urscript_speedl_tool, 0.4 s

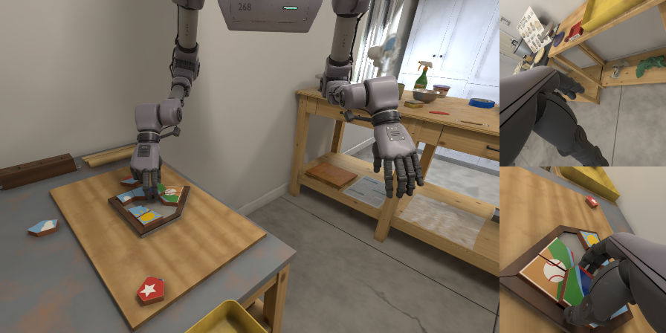R -276 435 687, 0 100 0, 10 0 -99, 60, tips 15 9 124, 24 84 125, 5 84 125, -12 43 56, -28 40 51. L 350 324 573, 19 98 0, 7 -1 100, 96, tips 15 12 123, 26 -105 124, 5 -106 125, -16 -106 122, -40 -102 103. Base. Camera 485, 1 46 89, 100 -3 0

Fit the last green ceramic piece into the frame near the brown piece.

speedl(in_tool([0.000, 0.000, 0.017, 0.00, 0.00, 0.00]), a=5) # right
rq_move(136) # right
set_thumb([0.000, 0.000, 0.000]) # right
set_index([0.000, 0.000, 0.000]) # right
set_middle([0.000, 0.000, 0.000]) # right
set_ring([0.000, 0.000, 0.000]) # right
set_little([0.000, 0.000, 0.000]) # right
speedl(in_tool([0.000, 0.000, 0.000, 0.00, 0.00, 0.00]), a=5) # left
rq_move(0) # left
set_thumb([0.000, 0.000, 0.000]) # left
set_index([0.000, 0.000, 0.000]) # left
set_middle([0.000, 0.000, 0.000]) # left
set_ring([0.000, 0.000, 0.000]) # left
set_little([0.000, 0.000, 0.000]) # left
set_base([0.000, 0.000, 0.000])
